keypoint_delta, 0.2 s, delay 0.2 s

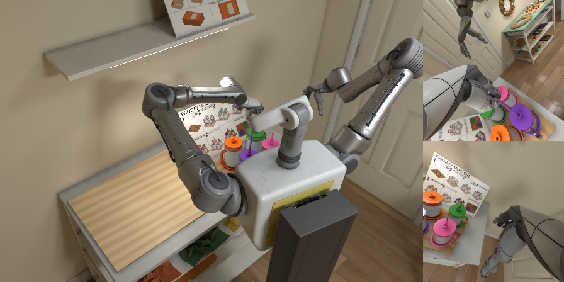R 471 934 1362, 0 100 0, -42 0 91, 104, tips 9 -10 133, 25 112 135, 7 113 135, -11 113 131. L 194 962 1266, 3 100 1, -94 3 -34, 0, tips 17 -42 134, 26 -54 136, 7 -57 135, -11 -44 67. Base. Camera 1320, 0 64 76, 100 -1 0

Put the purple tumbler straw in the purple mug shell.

R500500500 L496523499501500500501500500t500498500i500501500m500501499r500500500 B500500500
